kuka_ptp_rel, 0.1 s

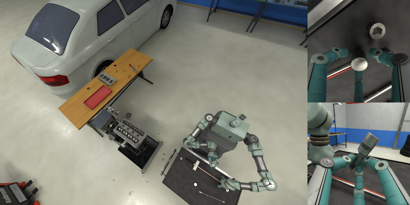R joints 66 15 -109 137 8 -133 -106, 449 40 1000, 93 35 11, 36 -82 -45, 3, tips 0 -16 145, 4 4 146, -5 4 146. L joints 96 39 -109 100 118 -91 -4, 508 219 857, 0 4 -100, 1 100 4, 48, tips 0 32 146, 27 -16 146, -28 -16 146. Torso joints 321. Base. Camera 783 -302 2515, -36 -35 -87, -58 81 -9

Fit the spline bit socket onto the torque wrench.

R: GRIP(40.6)
L: GRIP(46.7)
L: SET_thumb({thumb_x 0.0, thumb_y -2.5, thumb_z 0.0})
L: SET_index({index_x -1.6, index_y 1.5, index_z 0.0})
L: SET_middle({middle_x 1.6, middle_y 0.8, middle_z 0.4})
